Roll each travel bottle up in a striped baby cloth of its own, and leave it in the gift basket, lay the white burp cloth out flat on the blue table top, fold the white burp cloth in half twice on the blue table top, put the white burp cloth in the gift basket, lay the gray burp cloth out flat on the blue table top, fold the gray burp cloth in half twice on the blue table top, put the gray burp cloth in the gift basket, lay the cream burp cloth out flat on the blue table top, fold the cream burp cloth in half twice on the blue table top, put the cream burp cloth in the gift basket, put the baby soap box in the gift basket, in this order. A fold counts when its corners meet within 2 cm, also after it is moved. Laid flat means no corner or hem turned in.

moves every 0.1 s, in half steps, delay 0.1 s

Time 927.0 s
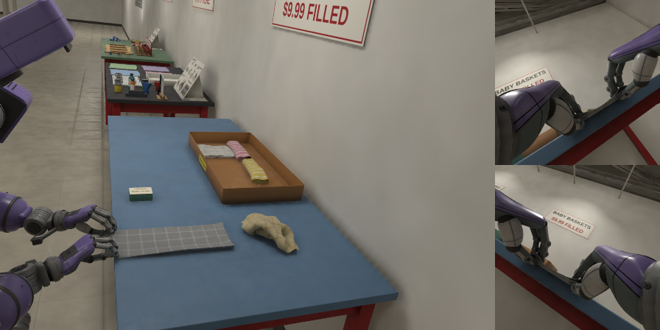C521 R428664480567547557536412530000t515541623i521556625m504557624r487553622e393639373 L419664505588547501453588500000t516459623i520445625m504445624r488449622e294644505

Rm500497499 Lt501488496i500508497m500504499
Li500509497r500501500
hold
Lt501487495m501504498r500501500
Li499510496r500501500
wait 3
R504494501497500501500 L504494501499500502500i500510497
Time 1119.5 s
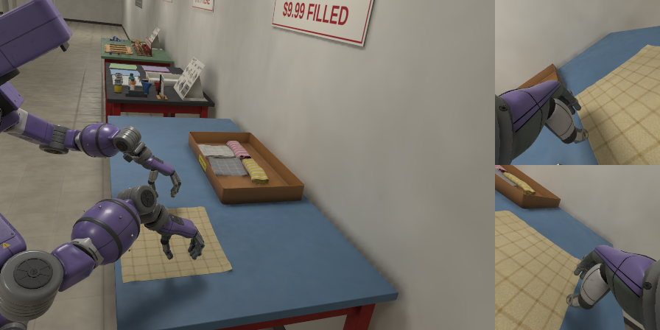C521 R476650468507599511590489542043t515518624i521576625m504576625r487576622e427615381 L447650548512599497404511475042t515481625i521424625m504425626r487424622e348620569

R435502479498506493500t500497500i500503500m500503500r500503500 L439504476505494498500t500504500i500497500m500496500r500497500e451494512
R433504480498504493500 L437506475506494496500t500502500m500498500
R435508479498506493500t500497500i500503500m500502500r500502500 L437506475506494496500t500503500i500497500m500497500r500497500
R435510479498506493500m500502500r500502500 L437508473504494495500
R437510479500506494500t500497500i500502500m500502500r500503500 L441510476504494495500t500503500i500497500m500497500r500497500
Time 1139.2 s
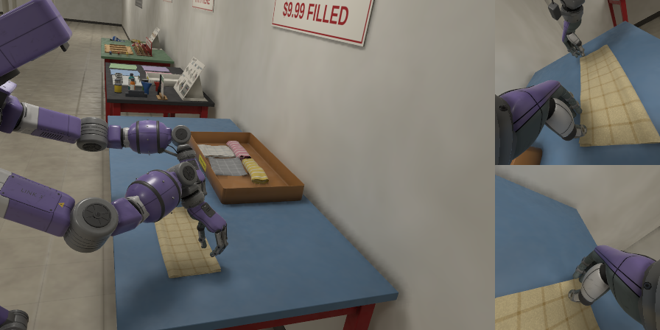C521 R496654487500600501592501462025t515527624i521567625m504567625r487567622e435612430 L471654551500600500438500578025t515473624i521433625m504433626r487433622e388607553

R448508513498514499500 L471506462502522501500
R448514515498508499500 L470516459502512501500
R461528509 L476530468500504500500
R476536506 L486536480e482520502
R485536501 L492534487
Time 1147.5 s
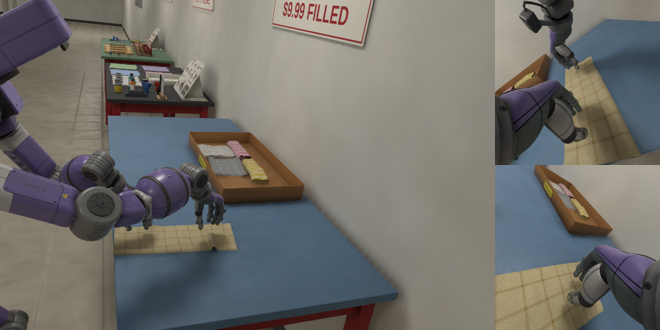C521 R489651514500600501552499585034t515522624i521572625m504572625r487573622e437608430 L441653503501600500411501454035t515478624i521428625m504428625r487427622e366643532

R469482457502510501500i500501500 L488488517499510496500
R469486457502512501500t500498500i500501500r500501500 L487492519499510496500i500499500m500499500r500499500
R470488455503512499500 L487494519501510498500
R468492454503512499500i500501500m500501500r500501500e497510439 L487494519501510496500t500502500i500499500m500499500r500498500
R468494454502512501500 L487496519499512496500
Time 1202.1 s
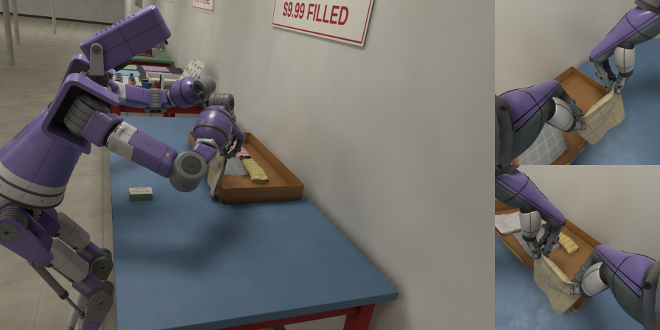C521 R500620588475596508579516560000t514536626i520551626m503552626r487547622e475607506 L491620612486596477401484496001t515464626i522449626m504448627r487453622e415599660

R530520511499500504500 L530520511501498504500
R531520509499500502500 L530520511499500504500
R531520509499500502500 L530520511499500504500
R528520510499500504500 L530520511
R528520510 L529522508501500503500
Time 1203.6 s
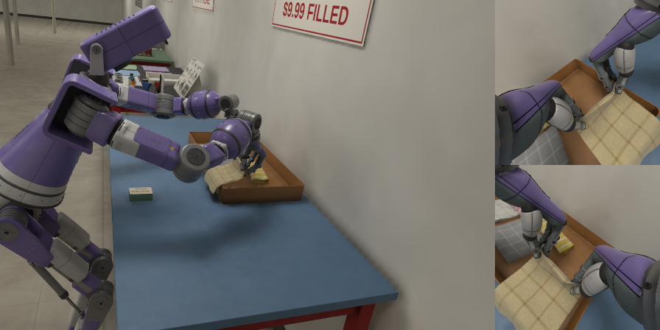C521 R518635594469595504577522559000t514536626i520551626m503552626r487547622e475605517 L510635619479595477403478496001t515464626i522449626m504448627r487453622e426600649

hold
hold
hold
hold
hold
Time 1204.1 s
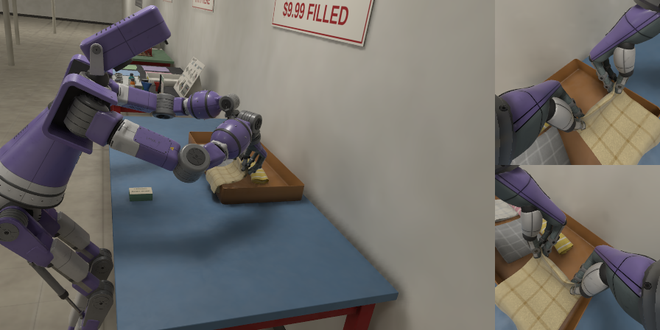C521 R518635594469595505577522559000t514536626i520551626m503552626r487547622e475606517 L510635619479595477403478496001t515464626i522449626m504448627r487453622e426600649

hold
hold
hold
R502502501 L502502501
R506506502 L504506501
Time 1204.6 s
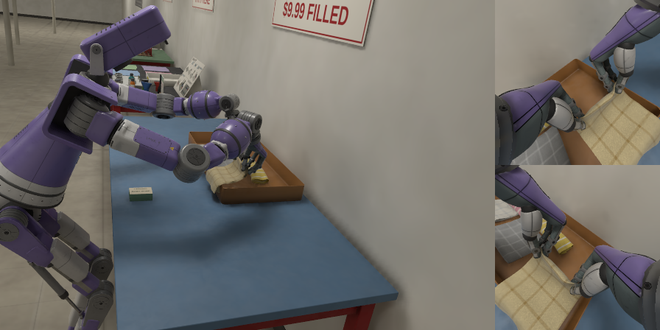C521 R519635594469595505577522559000t514536626i520551626m503552626r487547622e475606517 L510635619479595477403478496001t515464626i522449626m504448627r487453622e426600649

R508510503 L508510503
R509514503 L509514503
R513516505 L513516505
R513518505 L513518505
R515520506 L516518504
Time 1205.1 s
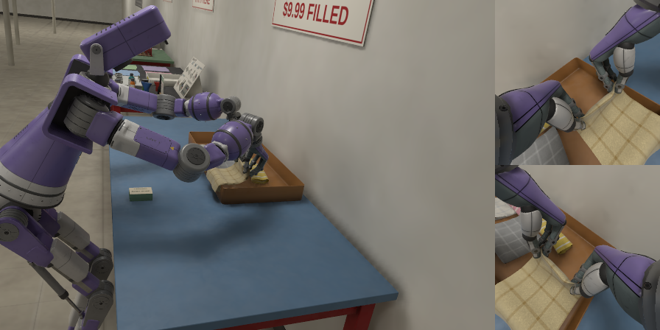C521 R521638595469595505577522559000t514536626i520551626m503552626r487547622e475606519 L512638620479595477403478496001t515464626i522449626m504448627r487453622e427601647

R516520504 L516520504
R515520506 L515520506
R513520505 L513520505
R513520505 L513520505
R513518505 L513518505
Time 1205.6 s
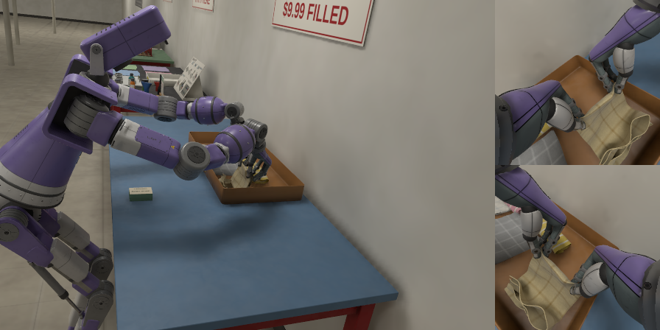C521 R525644597469595504577522559000t514536626i520551626m503552626r487547622e475606523 L516644621479595477403478496001t515464626i522449626m504448627r487453622e430602644

R515518506 L516518504
R513520505 L515518506501500498500
R514520503501500498500 L513520505501500496500
R513520505501500496500 L513520505501500496500
R511518504499500496500 L511518504501500496500
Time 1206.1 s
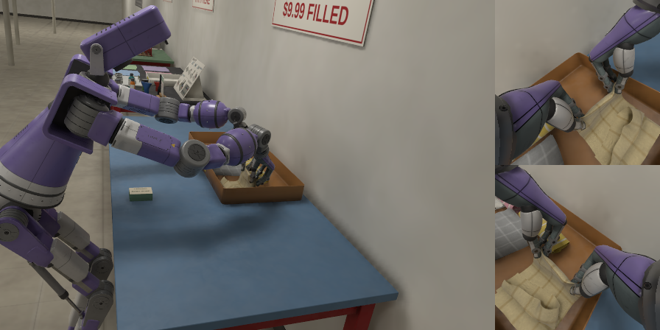C521 R529648598470595505577522559000t514536626i520551626m503552626r487547622e474605526 L520648622480595477402479496001t515464626i522449626m504448627r487453622e432602640

R509516503499500496500 L509514503
R508510503 L508512503501500498500
R506508500501500498500 L506508500
L502504501503500499500
hold
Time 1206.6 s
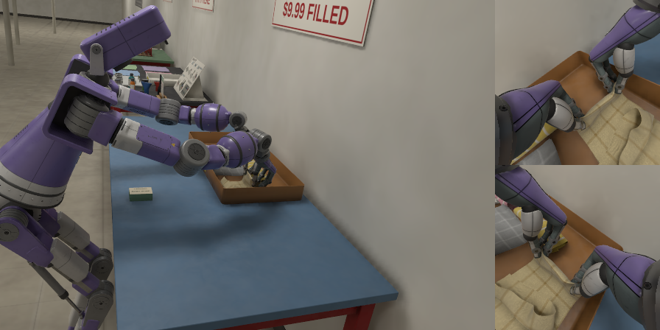C521 R531652598473596505578519560000t514536626i520551626m503552626r487547622e473606528 L522652622482596478402481496001t515464626i522449626m504448627r487453622e433603638

hold
L500500500
hold
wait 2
R498498499 L498496499
R496494499 L496492499
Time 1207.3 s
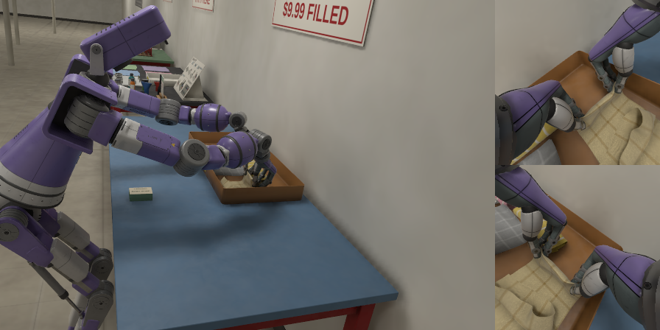C521 R531651599473596505578519560000t514536626i520551626m503552626r487547622e473606528 L522651623482596479402481496001t515464626i522449626m504448627r487453622e432603639

R492488497 L492488499
R491484497 L491484497498500499500e491494518
R487480495501500498500 L489480496
R485476494 L487476495501500498500
R485474494503500499500 L483476494501500498500
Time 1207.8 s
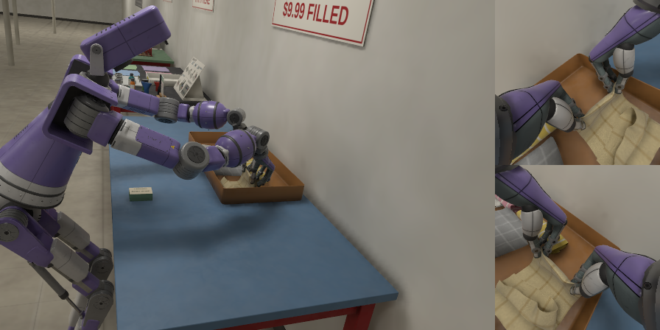C521 R528647598474596505578518560000t514536626i520551626m503552626r487547622e474607523 L519647622483596479402482496001t515464626i522449626m504448627r487453622e430602643

R485476494e505498476 L483478494
R483478494 L483478494498500499500
R483478494501500498500 L483476494499500497500
R481478493 L481478493
R481478493503500499500 L481480493501500498500
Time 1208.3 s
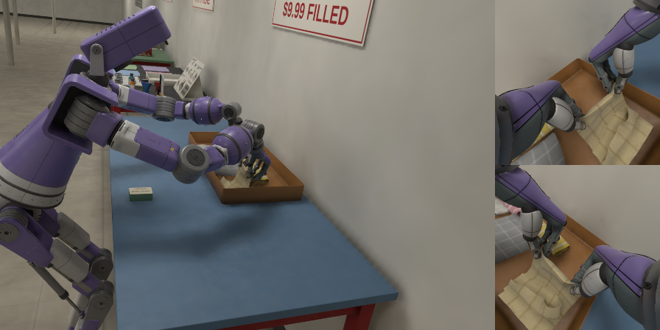C521 R524641596475597507579516560000t514536626i520551626m503552626r487547622e475607518 L515641620485596478401484496001t515464626i522449626m504448627r487453622e426602648

R481480493503500499500 L481480493501500498500
R482480491 L481480495501500498500
R479478492501500498500 L481478493499500497500
R481478493 L481480493499500497500
R481480493501500498500 L479480492499500497500
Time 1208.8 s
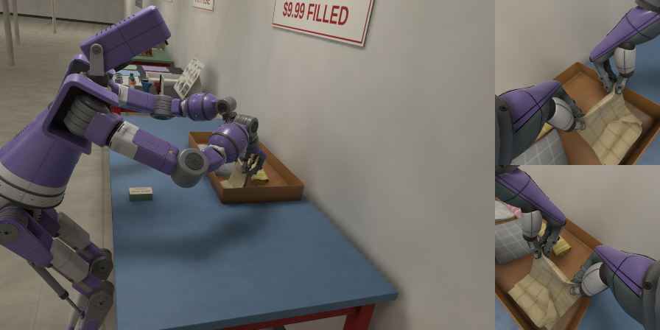C521 R518635594477597508579514560000t514536626i520551626m503552626r487547622e475608513 L509635618488597479401487496001t515464626i522449626m504448627r487453622e423602652

R481480493503500499500 L481480493
R481478493 L481478493501500498500
R481478493501500498500 L481476493
R485482494 L482480496501500498500
R487486495503500499500 L486484497
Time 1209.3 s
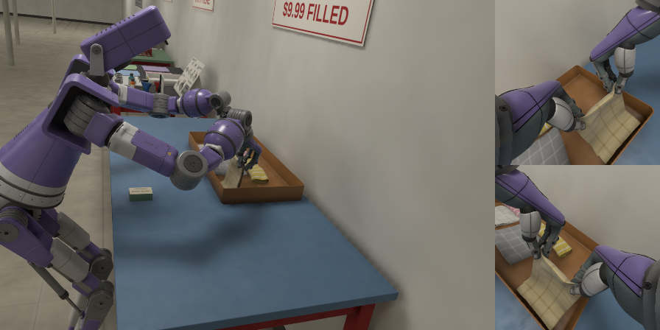C521 R514630592479597509579511560000t514536626i520551626m503552626r487547622e475608510 L505630617490597479401489495001t515464626i522449626m504448627r487453622e420602655

R489488496 L491490497499502497500
R492492497 L493492495
L496496499500500500500
hold
R500500500
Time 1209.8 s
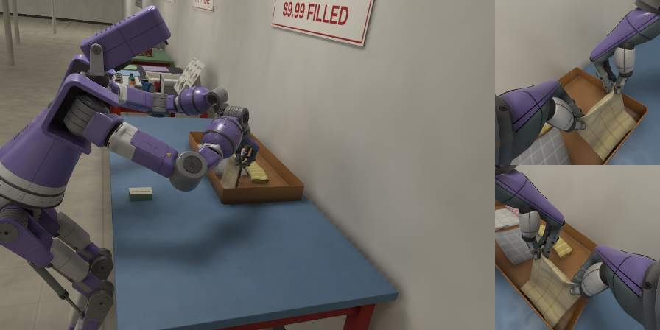C521 R512628592479597511579511560000t514536626i520551626m503552626r487547622e475608509 L504628616491597479401489496001t515464626i522449626m504448627r487453622e419601656

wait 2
R504502501 L504502501
R508506503 L508506503499500502500
R511510504499500502500 L511510504499500504500
R513512505499500504500 L515512506499500504500
R517514506496500505500 L517514506499500504500
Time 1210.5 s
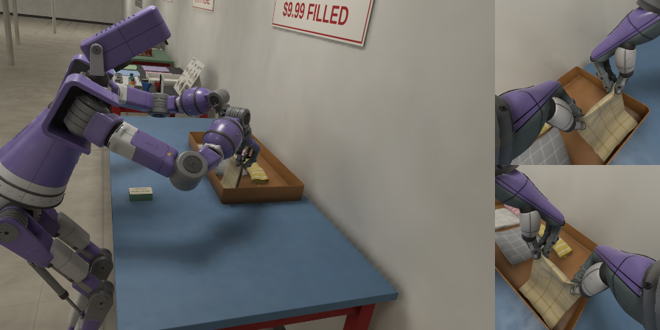C521 R514630592478597510579512560000t514536626i520551626m503552626r487547622e475608510 L505630617489597478401488496001t515464626i522449626m504448627r487453622e420601654

R521516508496500505500 L521518508499500504500
R523518508499500504500 L523520508499500504500
R523520506499500504500 L521520506499500504500
R521520508499500504500 L521518506501500504500
R521518508 L521518508501500504500
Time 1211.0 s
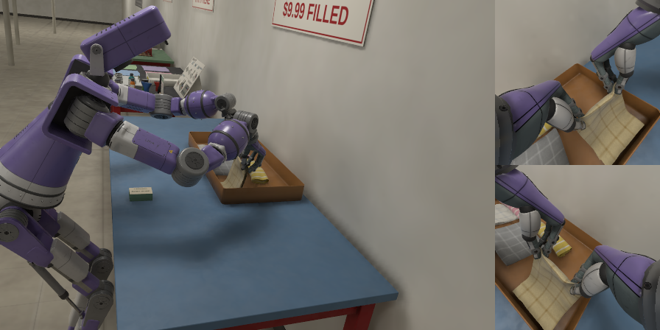C521 R519634594474596508578517560000t514536626i520551626m503552626r487547622e475607515 L510634618485596477401484496001t515464626i522449626m504448627r487453622e424601650

R521520508499500502500 L521520508
R521520508497500501500 L521520506499498502500
R519520505497500503500 L521520508499498502500
R519520505 L519520505499500502500
R519522505499500502500 L519520507501500503500
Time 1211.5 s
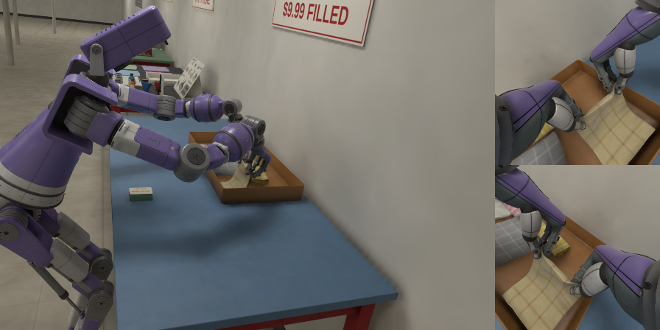C521 R524639596471596506578520560000t514536626i520551626m503552626r487547622e475605521 L516640620482596476402481496001t515464626i522449626m504448627r487453622e428601646

R519522507 L519522505501500503500
R519520507 L519522507
R518522504 L518522504
R517522506 L518520504
R518522504 L517520506
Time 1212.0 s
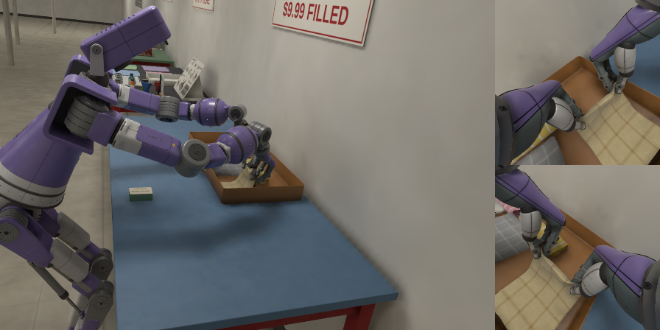C521 R529645597470595506578520560000t514536626i520551626m503552626r487547622e475604526 L521645621481595477402479496001t515464626i522449626m504448627r487453622e433601640

R519522507499500497500 L519522507501500498500
R517522506499500496500 L519522507503500497500
R517522506499500496500 L518522504504500495500
R518520504500500494500 L518520504504500495500
R516518504500500494500 L516520504502500494500
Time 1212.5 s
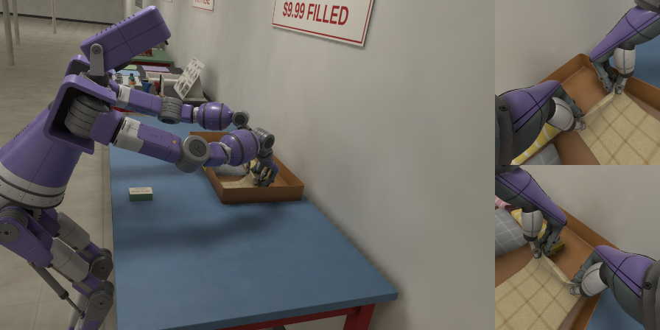C521 R534651599473596506578519560000t514536626i520551626m503552626r487547622e474603531 L525651623483596478402482496001t515464626i522449626m504448627r487453622e436601635

R514516503503500492500 L514516503502500494500
R510512502502500494500 L509512503502500494500
R508508501501500496500 L506508502504502495500
R504504501 L504504501
R502502501501500498500 L502502501501500498500
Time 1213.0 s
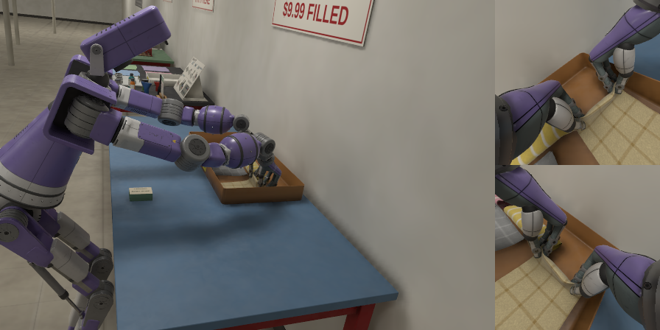C521 R537654600477597507579514560000t514536626i520551626m503552626r487547622e473603533 L528655624487597481401486496001t515464626i522449626m504448627r487453622e436601633

hold
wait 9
Rt503522492i500487495r500501500 Li499506498r500499500
Rt502515495i501494497m501498498r500504500 Lt500490497i499502499m500501498r500496500
R502500501t501504498i501503499m501504499r500508500 L502500501t500497498i499496500m500496499r500492500
Rt501499499i500508500m501506500r500508500 Lt500501499i499493500m500494499r500492500
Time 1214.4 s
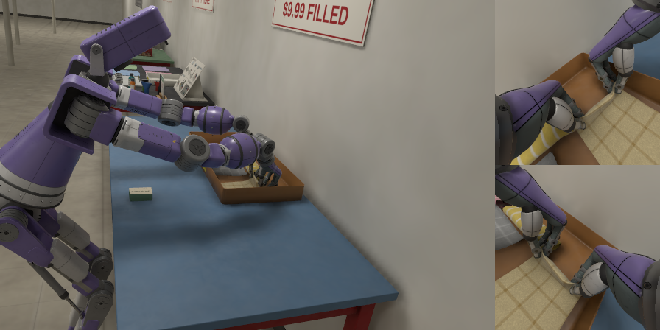C521 R537655600478597507579514560001t515536626i521551626m503553626r487549622e473603532 L528655624488597481401487496001t515464626i522449626m503447626r487451622e436602633

Rt500498499i500508499m501506500r500508500 Lt500500498i500491499m501494499r500492500
Ri500507499m500503500 Li500491498m500497500
Ri500502500 Li500497499m500499500
Ri500499500
Rt500498500i500501500m500502500r500503500 Lt500503501i500500501m500498500r500497500
